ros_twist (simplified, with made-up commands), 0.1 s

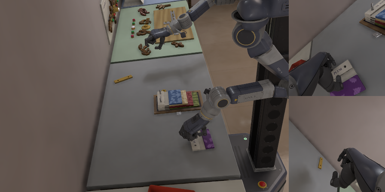R 470 -270 163, 55 2 -84, 81 25 53, 21, tips 16 21 107, 17 72 108, 7 44 74, -10 41 66, -22 39 60. L 308 313 18, -5 0 -100, -100 -6 5, 22, tips 16 -21 107, 17 -72 108, 6 -44 74, -10 -40 66, -22 -39 60. Base. Camera 390 1211 944, 9 -80 -60, -99 -1 -14

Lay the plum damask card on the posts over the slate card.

right_twist: {linear: {x: 0.000, y: 0.000, z: 0.000}, angular: {x: 0.00, y: 0.00, z: 0.00}}
right_gripper: {position: 0.022}
right_thumb: {thumb_x: 0.000, thumb_y: 0.000, thumb_z: 0.000}
right_index: {index_x: 0.000, index_y: 0.000, index_z: 0.000}
right_middle: {middle_x: 0.000, middle_y: 0.000, middle_z: 0.000}
right_ring: {ring_x: 0.000, ring_y: 0.000, ring_z: 0.000}
right_little: {little_x: 0.000, little_y: 0.000, little_z: 0.000}
left_twist: {linear: {x: -0.002, y: -0.002, z: -0.049}, angular: {x: 0.00, y: 0.00, z: 0.00}}
left_gripper: {position: 0.022}
left_thumb: {thumb_x: 0.000, thumb_y: 0.000, thumb_z: 0.000}
left_index: {index_x: 0.000, index_y: 0.000, index_z: 0.000}
left_middle: {middle_x: 0.000, middle_y: 0.000, middle_z: 0.000}
left_ring: {ring_x: 0.000, ring_y: 0.000, ring_z: 0.000}
left_little: {little_x: 0.000, little_y: 0.000, little_z: 0.000}
cmd_vel: {linear: {x: 0.000, y: 0.000}, angular: {z: 0.00}}
